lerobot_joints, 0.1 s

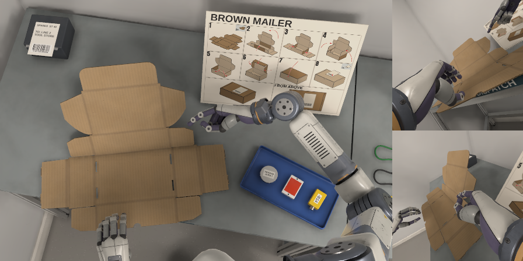R joints 15 36 -21 97 92 -65 8, 472 -124 151, -42 73 -54, 89 44 -10, 0, tips 32 78 94, 29 110 121, 5 40 64, -10 38 59, -22 37 55. L joints -27 41 -44 112 -105 -49 123, 339 161 53, 77 -13 -63, -62 10 -78, 34, tips 13 -21 123, 23 -71 127, 4 -70 125, -12 -70 122, -28 -72 109. Torso joints 840. Camera 129 4 1245, 32 -9 -94, -29 -96 -1
{"right_j1.pos": 15.1, "right_j2.pos": 36.4, "right_j3.pos": -20.7, "right_j4.pos": 96.5, "right_j5.pos": 92.3, "right_j6.pos": -65.3, "right_j7.pos": 8.4, "right_grip.pos": 0, "right_thumb_x.pos": 32.3, "right_thumb_y.pos": 78.3, "right_thumb_z.pos": 94.5, "right_index_x.pos": 29.2, "right_index_y.pos": 110.2, "right_index_z.pos": 121.4, "right_middle_x.pos": 5.2, "right_middle_y.pos": 40.2, "right_middle_z.pos": 64.3, "right_ring_x.pos": -10.0, "right_ring_y.pos": 37.8, "right_ring_z.pos": 58.7, "right_little_x.pos": -22.0, "right_little_y.pos": 37.3, "right_little_z.pos": 54.7, "left_j1.pos": -27.4, "left_j2.pos": 41.2, "left_j3.pos": -44.0, "left_j4.pos": 112.3, "left_j5.pos": -104.7, "left_j6.pos": -49.1, "left_j7.pos": 122.6, "left_grip.pos": 36, "left_thumb_x.pos": 13.1, "left_thumb_y.pos": -21.1, "left_thumb_z.pos": 122.7, "left_index_x.pos": 23.3, "left_index_y.pos": -71.1, "left_index_z.pos": 127.3, "left_middle_x.pos": 3.8, "left_middle_y.pos": -69.9, "left_middle_z.pos": 125.2, "left_ring_x.pos": -12.3, "left_ring_y.pos": -70.4, "left_ring_z.pos": 121.7, "left_little_x.pos": -27.7, "left_little_y.pos": -72.4, "left_little_z.pos": 109.3, "t1.pos": 840.5}

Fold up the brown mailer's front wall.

{"right_j1.pos": 16.1, "right_j2.pos": 36.5, "right_j3.pos": -23.0, "right_j4.pos": 99.4, "right_j5.pos": 88.1, "right_j6.pos": -65.1, "right_j7.pos": -2.6, "right_grip.pos": 0, "right_thumb_x.pos": 33.0, "right_thumb_y.pos": 78.7, "right_thumb_z.pos": 94.1, "right_index_x.pos": 29.3, "right_index_y.pos": 110.2, "right_index_z.pos": 121.4, "right_middle_x.pos": 5.2, "right_middle_y.pos": 40.2, "right_middle_z.pos": 64.1, "right_ring_x.pos": -10.0, "right_ring_y.pos": 37.8, "right_ring_z.pos": 58.6, "right_little_x.pos": -21.7, "right_little_y.pos": 37.4, "right_little_z.pos": 54.7, "left_j1.pos": -26.6, "left_j2.pos": 40.8, "left_j3.pos": -46.1, "left_j4.pos": 106.0, "left_j5.pos": -108.3, "left_j6.pos": -51.7, "left_j7.pos": 128.4, "left_grip.pos": 35, "left_thumb_x.pos": 13.7, "left_thumb_y.pos": -21.8, "left_thumb_z.pos": 123.2, "left_index_x.pos": 22.4, "left_index_y.pos": -71.5, "left_index_z.pos": 126.7, "left_middle_x.pos": 3.7, "left_middle_y.pos": -70.2, "left_middle_z.pos": 125.0, "left_ring_x.pos": -12.4, "left_ring_y.pos": -70.6, "left_ring_z.pos": 121.4, "left_little_x.pos": -27.6, "left_little_y.pos": -72.6, "left_little_z.pos": 109.4, "t1.pos": 840.4}
